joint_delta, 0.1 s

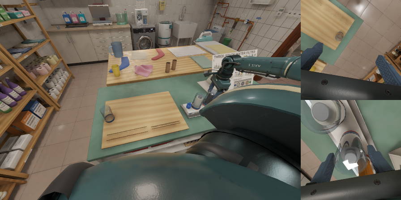R joints 64 104 -84 89 -83 71 -71, 266 -633 131, 0 0 -100, 81 -58 0, 66. L joints 149 3 -119 57 151 -107 47, 416 28 569, 0 0 -100, 0 100 0, 110. Torso joints 495. Base. Head -34 46. Camera 96 -46 564, 57 -39 -72, -57 -82 0

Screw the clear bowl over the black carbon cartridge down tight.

R492502505502502495228500 E501499
